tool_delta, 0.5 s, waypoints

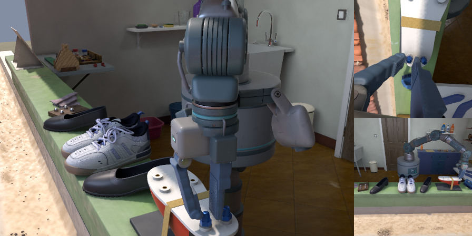R 51 310 469, 0 100 1, 96 0 28, 19. Base. Camera 470, 0 33 95, 100 1 0

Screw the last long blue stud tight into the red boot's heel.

R510495500499501363500 B501500500
